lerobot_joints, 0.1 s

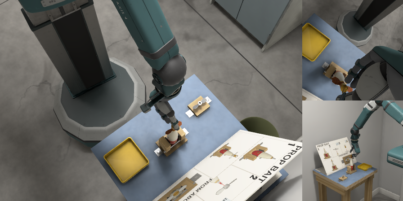R joints -13 45 99 35 -169, 585 103 185, 60 3 -80, -80 -3 -61, 20, tips 15 8 124, 20 44 118, 5 43 116. Torso joints 869. Camera 821 -70 1022, -35 18 -92, 50 87 -2
{"j1.pos": -13.4, "j2.pos": 45.0, "j3.pos": 99.4, "j4.pos": 35.3, "j5.pos": -169.0, "grip.pos": 21, "thumb_x.pos": 14.8, "thumb_y.pos": 7.9, "thumb_z.pos": 124.3, "index_x.pos": 20.4, "index_y.pos": 43.6, "index_z.pos": 118.0, "middle_x.pos": 4.7, "middle_y.pos": 43.0, "middle_z.pos": 115.9, "t1.pos": 869.2}

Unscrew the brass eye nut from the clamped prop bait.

{"j1.pos": -13.8, "j2.pos": 45.2, "j3.pos": 99.0, "j4.pos": 35.6, "j5.pos": -165.1, "grip.pos": 21, "thumb_x.pos": 14.7, "thumb_y.pos": 8.1, "thumb_z.pos": 123.9, "index_x.pos": 20.4, "index_y.pos": 43.5, "index_z.pos": 118.0, "middle_x.pos": 4.8, "middle_y.pos": 43.6, "middle_z.pos": 116.2, "t1.pos": 869.1}
